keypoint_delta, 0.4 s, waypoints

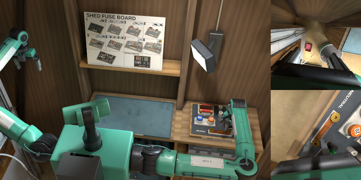R 504 1334 1046, 0 100 1, -57 0 82, 31. L -606 1045 1276, 0 100 0, 99 0 -15, 110. Base. Camera 1387, -1 69 72, 100 2 0

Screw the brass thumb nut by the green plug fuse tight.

R501500500520500539476500459 L500500500500500499500500499 B500500500
